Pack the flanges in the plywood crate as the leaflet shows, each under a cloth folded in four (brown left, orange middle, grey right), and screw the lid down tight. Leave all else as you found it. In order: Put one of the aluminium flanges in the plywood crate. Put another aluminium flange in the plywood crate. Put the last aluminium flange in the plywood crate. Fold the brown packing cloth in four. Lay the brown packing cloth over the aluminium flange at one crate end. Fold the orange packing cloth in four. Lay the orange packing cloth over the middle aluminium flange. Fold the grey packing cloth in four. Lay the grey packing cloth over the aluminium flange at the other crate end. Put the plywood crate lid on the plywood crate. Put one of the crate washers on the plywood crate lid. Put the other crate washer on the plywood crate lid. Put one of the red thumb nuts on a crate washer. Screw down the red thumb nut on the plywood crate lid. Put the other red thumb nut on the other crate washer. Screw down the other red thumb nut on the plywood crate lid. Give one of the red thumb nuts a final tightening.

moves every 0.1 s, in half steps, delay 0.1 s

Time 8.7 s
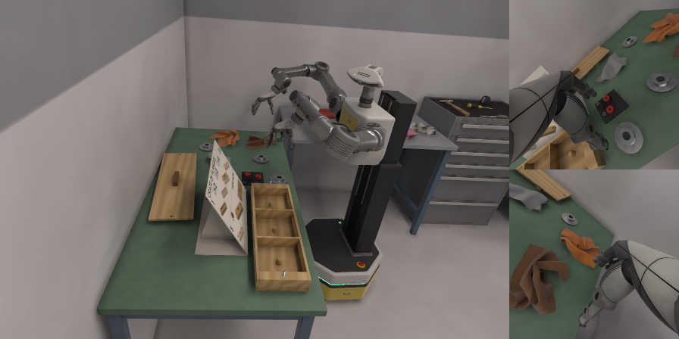C530 R526676725500600500401500489104t509490633i525612635m507613635r489613631e617619785 L542668591500600500600500493085t510499634i525400637m506397635r490457572e586620504

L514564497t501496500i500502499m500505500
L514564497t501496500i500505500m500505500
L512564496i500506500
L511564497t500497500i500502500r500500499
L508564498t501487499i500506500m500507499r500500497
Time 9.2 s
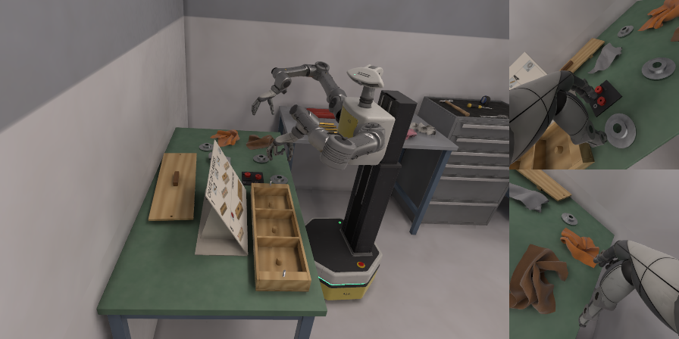C530 R526676725500600500401500489104t509490633i525612635m507613635r489613631e617619785 L545686591500600500600500493069t512491634i526406635m506406635r490457572e585629503

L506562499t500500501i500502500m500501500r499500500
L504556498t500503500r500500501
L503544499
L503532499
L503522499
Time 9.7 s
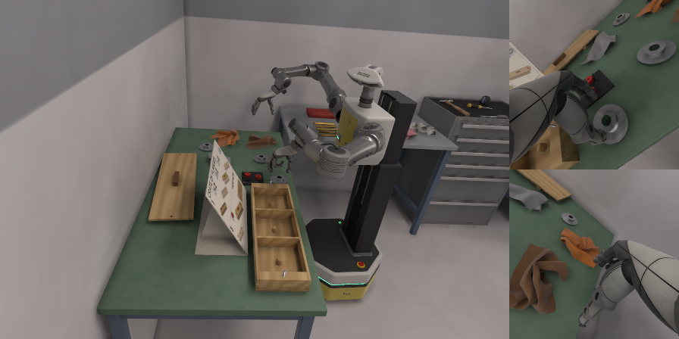C530 R526676725500600500401500489104t509490633i525612635m507613635r489613631e617619785 L545701591500600500600500493067t512491634i526408635m506408635r489457571e583638503

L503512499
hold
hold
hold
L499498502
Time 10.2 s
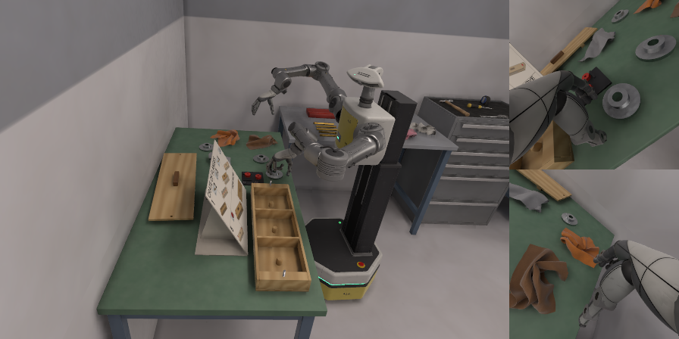C530 R526676725500600500401500489104t509490633i525612635m507613635r489613631e617619785 L546703591500600500600500493067t512491634i526408635m506408635r490457571e583639503

L497500508
L495500516
L492500524
L489500529
L487502532
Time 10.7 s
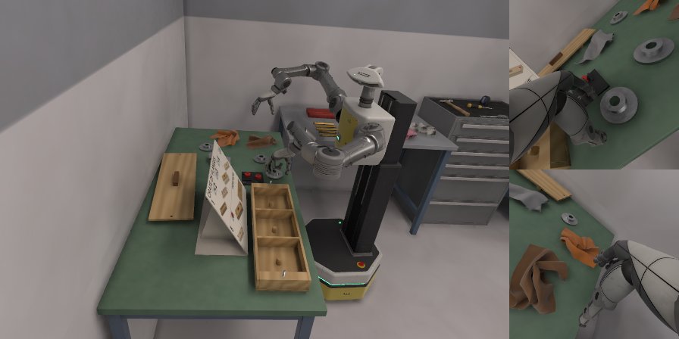C530 R526676725500600500401500489104t509490633i525612635m507613635r489613631e617619785 L544703595500600500600500493067t512491634i526408635m506408635r490457571e577640508

L488502535
L489502533
L492506524
L497512512
L500514504
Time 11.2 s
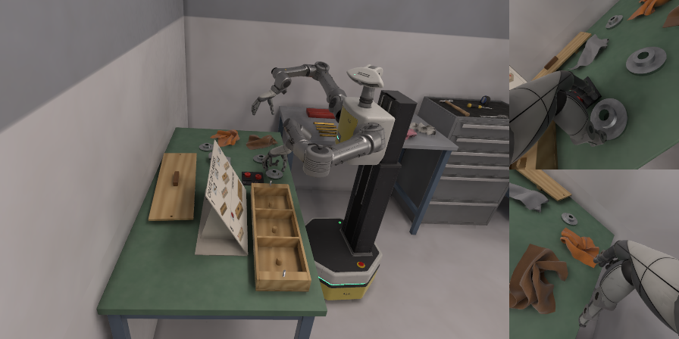C530 R526677725500600500401500489104t509490633i525612635m507613635r489613631e617619785 L540705603500600500600500493067t512491634i526408635m506408635r490457571e571643515

L500512500
L501506498
hold
hold
L503500499
L503504499
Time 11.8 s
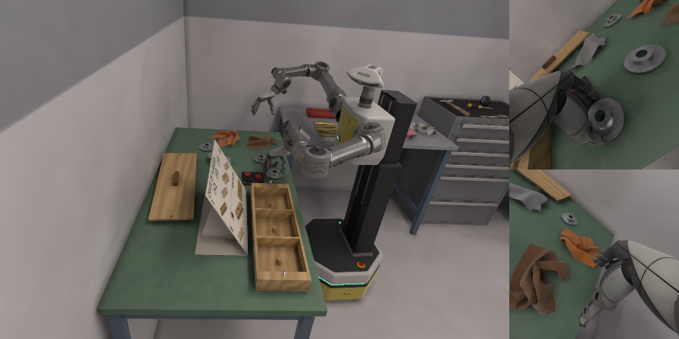C530 R526676725500600500401500489104t509490633i525612635m507613635r489613631e617619785 L540707604500600500600500493067t512491634i526408635m506408635r490457571e571645515

L503506499
L501506498
L503506499
L503508499
L502508501
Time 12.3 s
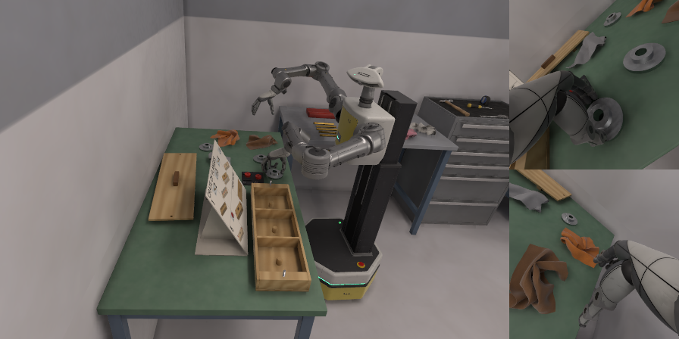C530 R526676725500600500401500489104t509490633i525612635m507613635r489613631e617619785 L540709604500600500600500493067t512491634i526408635m506408635r490457571e571646516

L502506501
L502506501
L503498499
hold
hold
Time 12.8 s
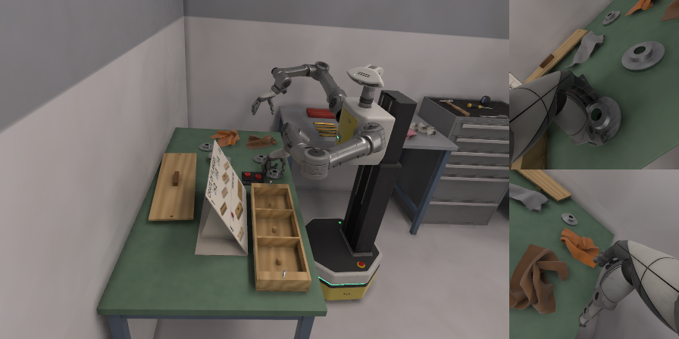C530 R526676725500600500401500489104t509490633i525612635m507613635r489613631e617619785 L540710604500600500600500493067t512491634i526408635m506408635r490457571e570646516

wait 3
L501500498
L501502498
L501504498502502501500
L500506500
L501506498499500502500
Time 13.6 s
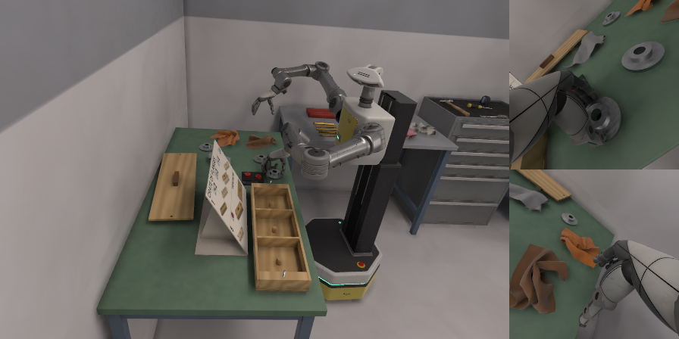C530 R526676725500600500401500489104t509490633i525612635m507613635r489613631e617619785 L540710604500600501600500492068t512492634i526408635m506408635r490457571e571647516

Lt500498500
hold
Lt500498501
Lt501496500i500502500m500502500
Lt501494500i500506500m500505500
Lt501495500
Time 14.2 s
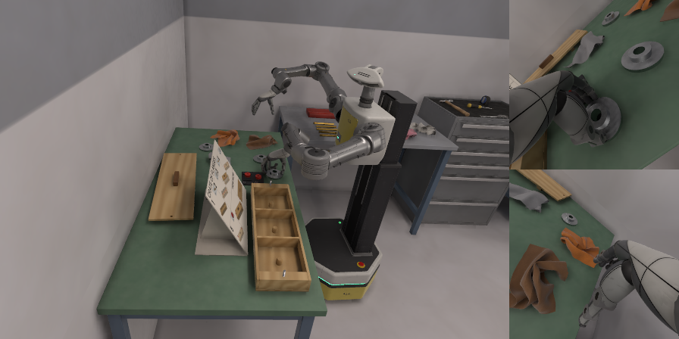C530 R526676725500600500401500489104t509490633i525612635m507613635r489613631e617619785 L540710604500600500600500493067t512492634i526410635m506409635r490457571e570646516

Lt501494500i500505500m501500500
Li500500501
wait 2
Lt501493501
hold
Li500500499
L501506498t501495500i500499499
hold
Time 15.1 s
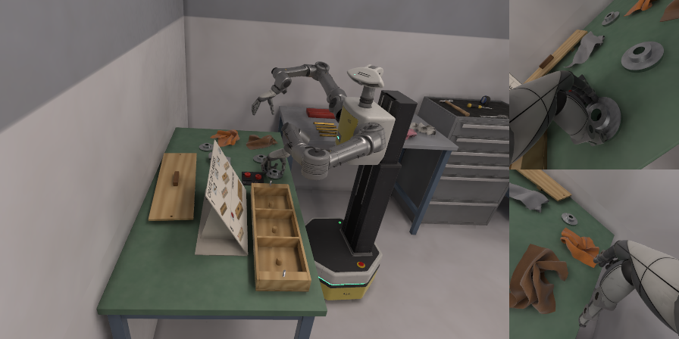C530 R526676725500600500401500489104t509490633i525612635m507613635r489613631e617620785 L540710604500600500600499493065t512491634i526411635m507408635r490457571e570646516

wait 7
Lt500494500i500503500m499503500
Lt501483499i499508500m499508499r500499497
Lt502472497i499513499m499513498r500500497
Lt502469495i499515498m500514497r500500497
Lt501475495r500500497
Lt501475495r500500497
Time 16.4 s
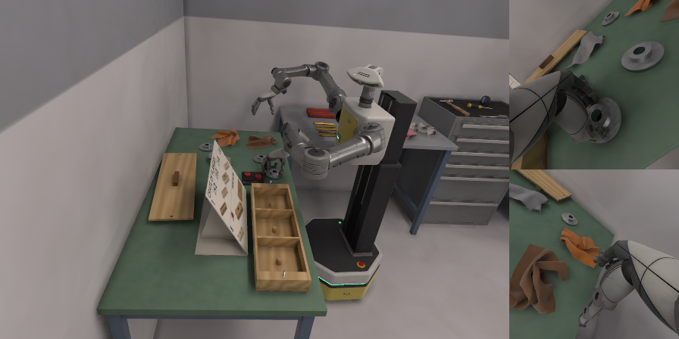C530 R526676725500600500401500489104t509490633i525612635m507613635r489613631e617619785 L540710604500600500600500492057t513484634i526413635m507410635r490456568e570646516

Lt501476496r500500497
Lt501476496r500500497
Lt501476496r500499497
L503504499t501476496r500499497
L503502499t501476496
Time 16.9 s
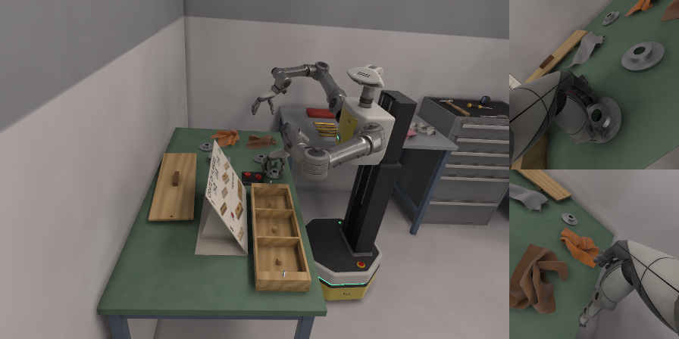C530 R526676725500600500401500489104t509490633i525612635m507613635r489613631e617619785 L540710604500600500600500493056t513484634i526413635m507410635r490456563e570646516

L503498499t501476496r500499498
Lt501476495
L504496498t501476495r499499499
Lt501476495r499499499
Lt501476495
Lt501476496
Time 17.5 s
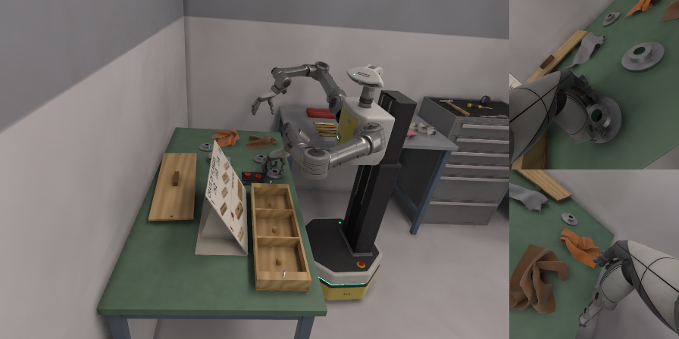C530 R526676725500600500401500489104t509490633i525612635m507613635r489613631e617619785 L540710604500600500600500493056t513484634i526413635m507410635r489454560e570646516

Lt501476496
Lt501476496
Lt501476495
Lt501476495
Lt501476495
Lt501476495
Lt501482497i499510499m500510498
Lt500494500i500503500m500503500
Lt500501500i500499500m500499500
hold
Lt499503500i500497500m500497500
Lt499506500i500496500m500496500r500501503
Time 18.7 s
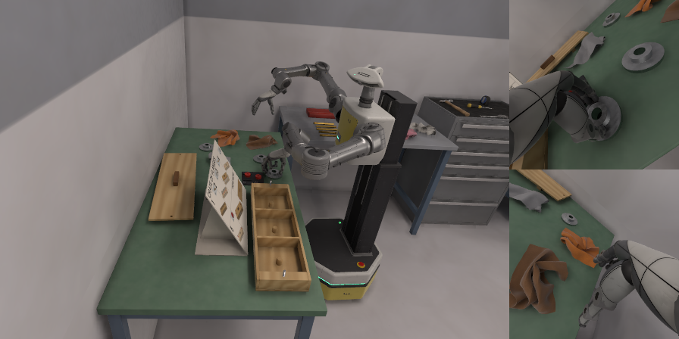C530 R526676725500600500401500489104t509490633i525612635m507613635r489613631e617619785 L540710604499600500600501493057t513484634i526413635m507409635r489454560e570646516

Li500497500m500498500r500501506
Lt499503500m499500500r500501507
Lm500502500r500501506
L503498499m500503500r501501505
Lr501501504
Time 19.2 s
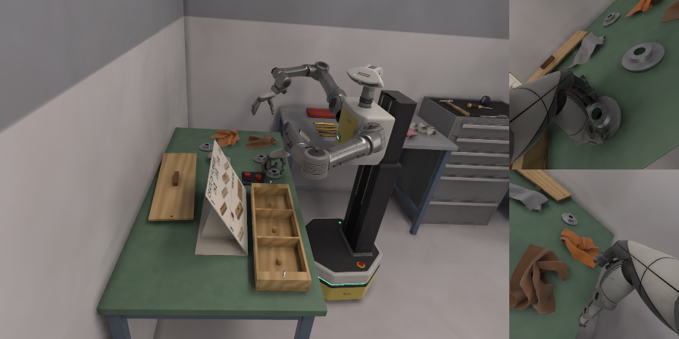C530 R526676725500600500401500489104t509490633i525612635m507613635r489613631e617619785 L540710604499600500600501493064t512489634i526410635m507408635r489456568e570646516

hold
hold
L501498498t501496500i499504500m500503500
Lt501495500i499505500m500505500
Lt501495500i500505500m500505500
Lt501496500i500505500m500505500
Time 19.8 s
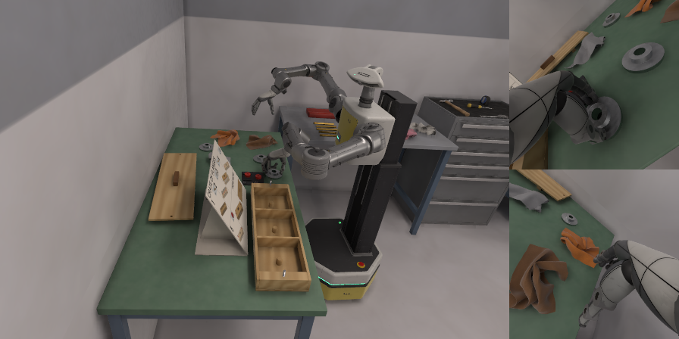C530 R526676725500600500401500489104t509490633i525612635m507613635r489613631e617619785 L540710604499600500600501493056t513485634i525414635m507413636r490456571e570646516

Lt501496500i500505500m500505500
Li500505500m500505500
Lt500501500i500505500m500505500
Li500505500m500505500
Li500505500m500505500
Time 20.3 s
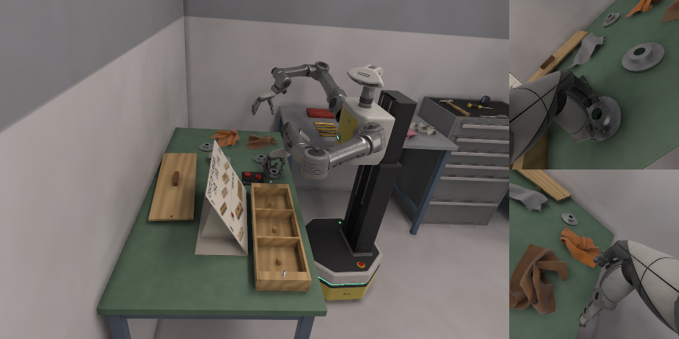C530 R526676725500600500401500489104t509490633i525612635m507613635r489613631e617619785 L540710604499600500600501493046t513482634i526421635m507421635r490456571e570646516

Li500501500m500505500
Li500499500m500506500
Lt501490499i500504499m500504498r500500499
Lt502479497i499510498m500507497r500500497
Lt502471494i499513497m500511495
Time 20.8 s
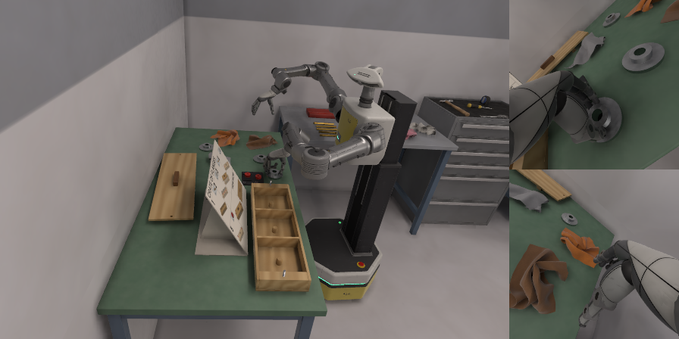C530 R526676725500600500401500489104t509490633i525612635m507613635r489613631e617619785 L540710604499600500600501493042t513483634i526424635m507425636r490456571e570646516

Lt502474494r500500497
Lt502473494i498514497m499513495r500500497
Lt502474494r500500497
Lt502474494r500500497
Lt502473494m500513496r500500497
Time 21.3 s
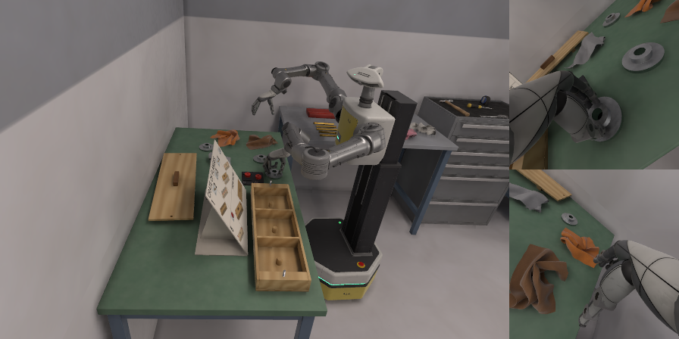C530 R526676725500600500401500489104t509490633i525612635m507613635r489613631e617619785 L540710604499600500600501493040t513481634i526425635m506425635r490456566e570646516

L503494499t502473494r500499497
L503488499t502473494r500499497
L503478499t502473494
L501468498t502473494r499499498
L501462498t502473494
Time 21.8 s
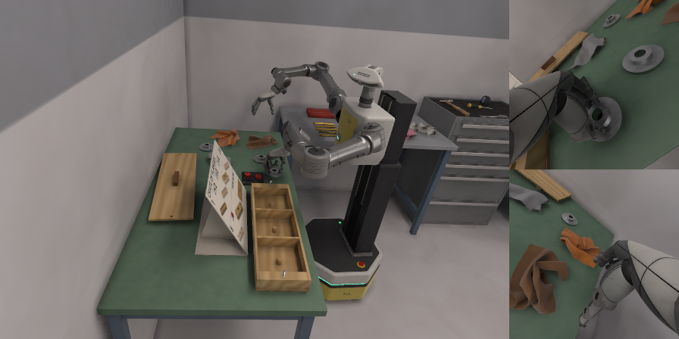C530 R526676725500600500401500489104t509490633i525612635m507613635r489613631e617619784 L540707604500600500600500493040t513481634i526425635m507425635r490455561e570644516

L501460498t502473494r500498499
L504466498t502473494
L504474498t502473494r500499500
L501482498t502473494
Lt502473494
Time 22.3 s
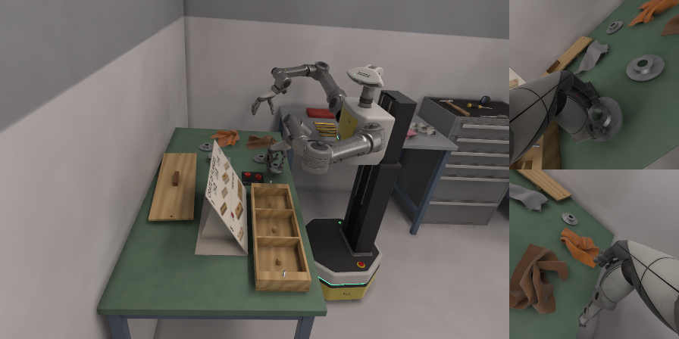C530 R526676725500600500401500489104t509490633i525612635m507613635r489613631e617619785 L540699604499600500600501493040t513481634i526425635m507425635r489453560e571639515

Lt502473494
Lt502473494
Lt501473494
L504490498t501473494
L503480495t501473494
L501464491t501473494
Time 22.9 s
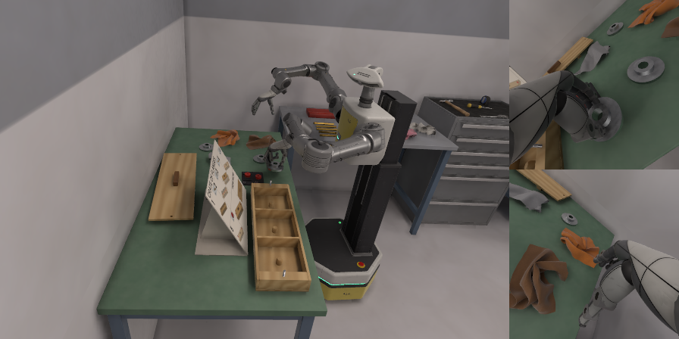C530 R526676725500600500401500489104t509490633i525612635m507613635r489613631e617619784 L540696604499600500600501493040t513481634i526425636m507425635r489453560e571638515

L500452486t501473494
L499440478t501473494
L501432472t501473494
L500438462500498500500t501473494
L500452448500494500500t501473494
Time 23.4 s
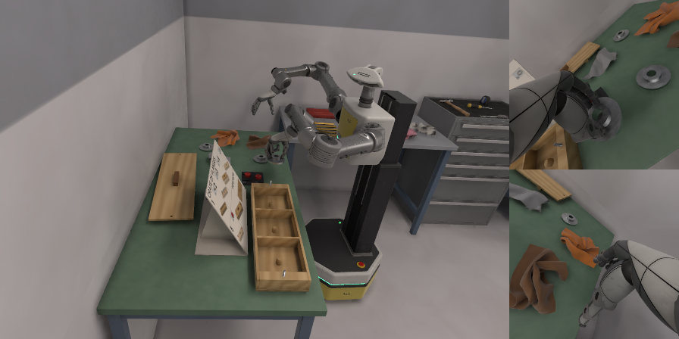C530 R526676725500600500401500489104t509490633i525612635m507613635r489613631e617619784 L539682598499600500600501493040t513481634i526425636m507425635r489453560e578628509

L500470432500488500500t501473494
L501484420501486498500t501473494
L502494414501486498500t501473494
L503496412500486500500t501473494
L502496414499486502500t501473494
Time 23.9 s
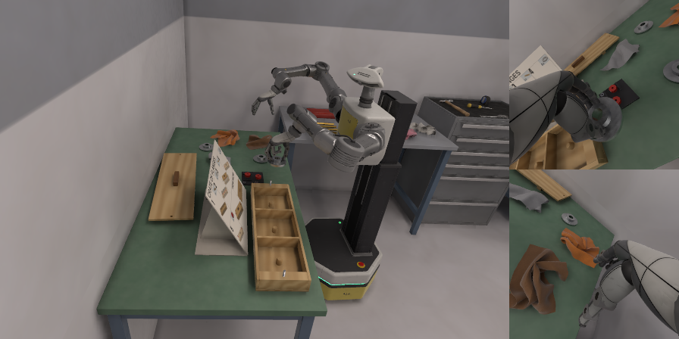C530 R526676725500600500401500489104t509490633i525612635m507613635r489613631e617619784 L539678577500600500600500505040t513481634i526425636m507425635r489453560e595625496

L502496414500486500500t501473494
L500496413500486500500t501473494
L502498411500486500500t501473494
L503498412498484499500t501473494
L502496414500484500500t501473494
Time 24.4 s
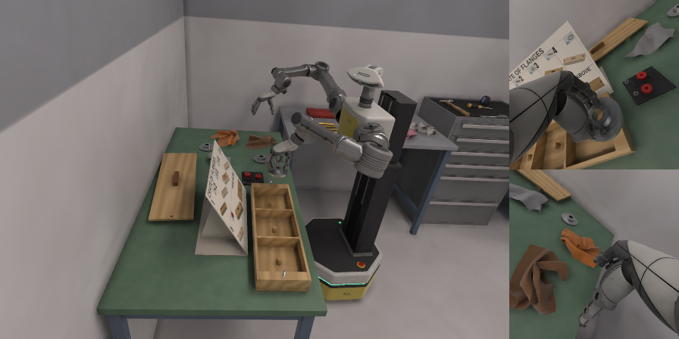C530 R526676725500600500401500489104t509490633i525612635m507613635r489613631e617619785 L539678554500600500598500518040t513481634i526425636m507425635r489453560e616623487

L502494414499486502500t501473494
L503496412499486502500t501473494
L502496414500486500500t501473494
L502496414500486500500t501473494
L500496413498486499500t501473494
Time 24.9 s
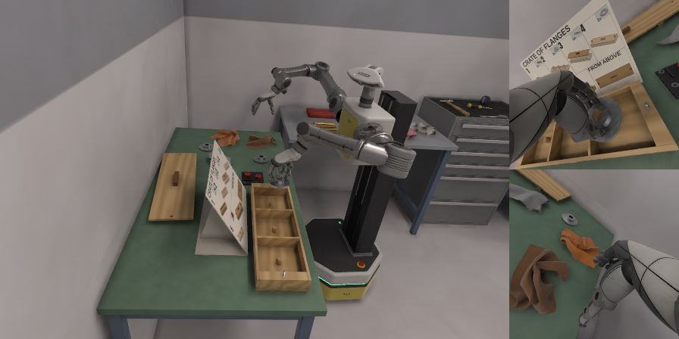C530 R526676725500600500401500489104t509490633i525612635m507613635r489613631e617619785 L539677530500600501595500531040t513481634i526425636m507425635r489453560e632620484

L502496414500486500500t501473494m500512496
L502496414499486502500t501473494
L502496414499484502500t501473494
L502496414500484500500t501473494m499512496
L502496414500486500500t501473494
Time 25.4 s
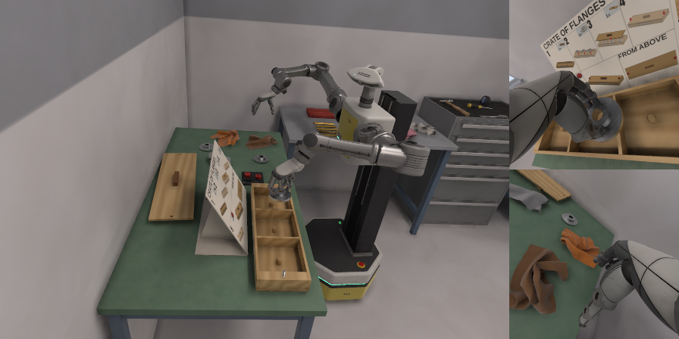C530 R526676725500600500401500489104t509490633i525612635m507613635r489613631e617619785 L538677507500600501590500544040t513481634i526425636m507425636r489453560e642618484

L502496414497486501500t501473494
L502496414497486501500t500473494
L502496414499486502500t500473494
L501494416499486502500t500473494
L503496417500486500500t500473494
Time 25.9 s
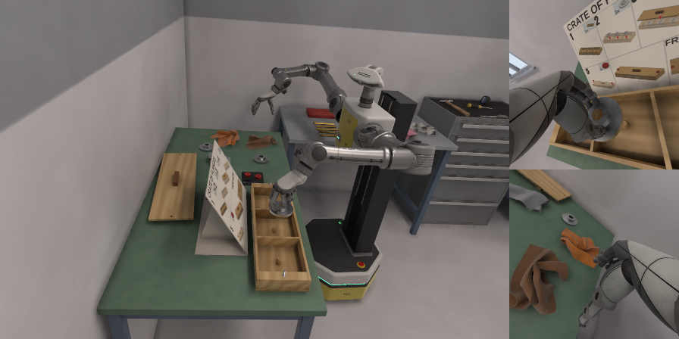C530 R526676725500600500401500489104t509490633i525612635m507613635r489613631e617620785 L538676483500600500584500555040t513481634i526425636m507425636r489453560e646617484

L501496416500486500500t500473494
L503500417497484501500t500473494
L502506418497484501500t500473494
L501518427499488502500t500473494
L497534437t500473494e481510497
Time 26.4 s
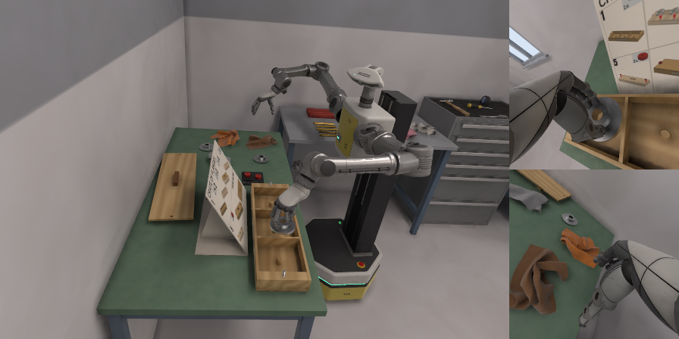C530 R526676725500600500401500489104t509490633i525612635m507613635r489613631e617619785 L538679461500600501576500565040t513481634i526425636m507425636r489453560e644619483

L497544448t500473494
L497544460t500473494
L499542471t500473494
L500530481t500473494
L501516491t500473494
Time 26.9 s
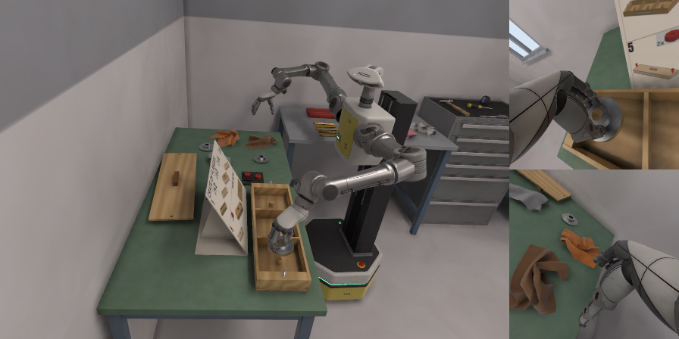C530 R526676725500600500401500489104t509490633i525612635m507613635r489613631e617619785 L537690450500600501575500566040t513481634i526425636m507425636r489453560e640623483

L502504497t500473494
L502498501t500473494
Lt500473494
Lt500473494
Lt500473494
Lt499473494
L501494506t499473494
Lt499473494
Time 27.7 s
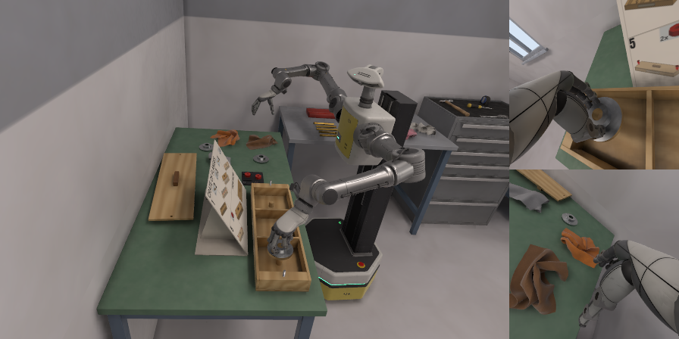C530 R526676725500600500401500489104t509490633i525612635m507613635r489613631e617619785 L537691450500600500575500566040t513481634i526425636m507425636r489453560e640623483

Lt499473494
Lt499473494
Lt499473494
Lt499473494
L503502502t499473494
L503508502501500498500t499473494
L503516502t499473494
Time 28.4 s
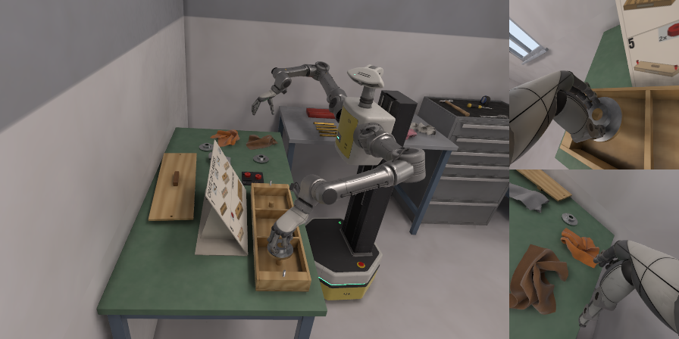C530 R526676725500600500401500489104t509490633i525612635m507613635r489613631e617619785 L537692450500600500575500566040t513481634i526425636m507425636r489453560e640624483

L503522502t499473494
L504526505t499473494
L502524504t499473494
L503520502t499473494
L503514502t499473494
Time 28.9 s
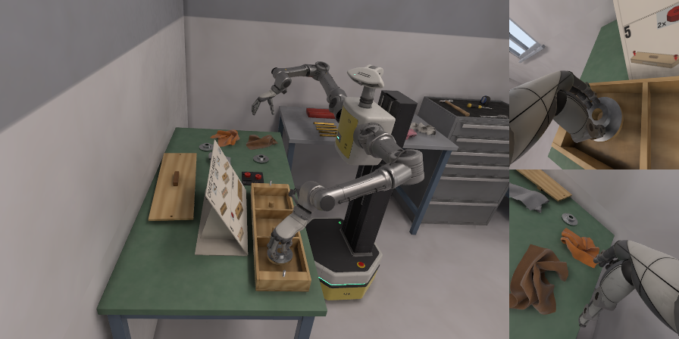C530 R526676725500600500401500489104t509490633i525612635m507613635r489613631e617619785 L537700450500600501575499566040t513481634i526425636m507425636r489453560e639625482

Lt499473494
Lt499473494
Lt499473494
Lt499473494
Lt498473494
L502500501t498473493
L502504501t498473493
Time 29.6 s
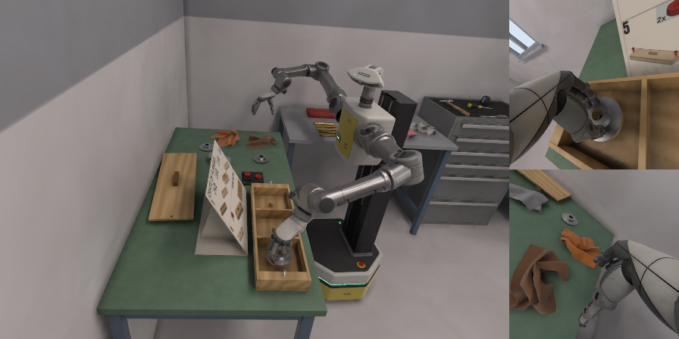C530 R526676725500600500401500489104t509490633i525612635m507613635r489613631e617619785 L537701451500600501575499566040t513481634i526425636m507425636r489453560e639626482

L502504501t498473494
L502504501t498474494
L503504502t498474494
L503504502t498473493
L502504501t498473493
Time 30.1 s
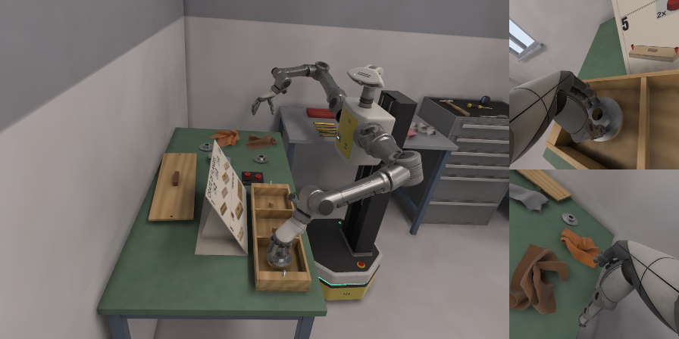C530 R526676725500600500401500489104t509490633i525612635m507613635r489613631e617619785 L537703450500600501575499566040t513481634i526425636m507425636r489453560e638626482

L502506501498500499500t498474493
L502506501t498474494
L502504501t498474494
L502504501t498474494
L503504502t498474494
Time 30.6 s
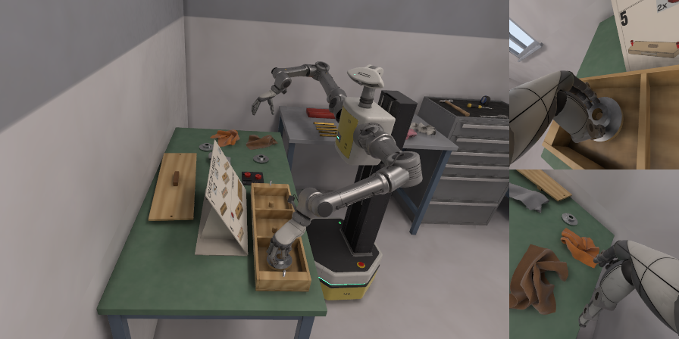C530 R526676725500600500401500489104t509490633i525612635m507613635r489613631e617619785 L537705450501600500575499566040t513481634i526424636m507425636r489453560e638627482

L503504502t498474494
L501504503t498474494
L501504503t498474494
L502504501499500502500t498474494
L502506501t498474494
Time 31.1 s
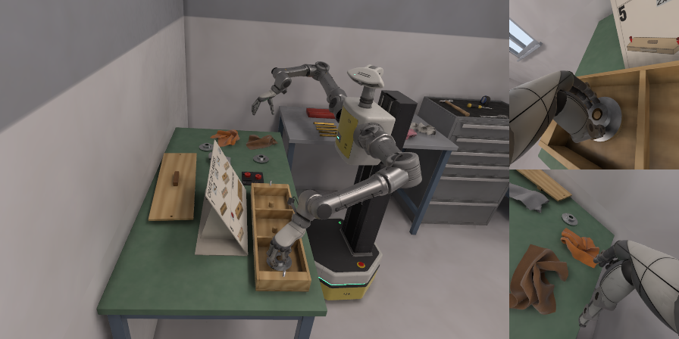C530 R526676725500600500401500489104t509490633i525612635m507613635r489613631e617619785 L537707450500600500575500566040t513481634i526425636m506425636r489453560e637628482

L502506501t498473493
Lt498473493m500511496
L502498501t497473493
Lt497473494
Lt497474494
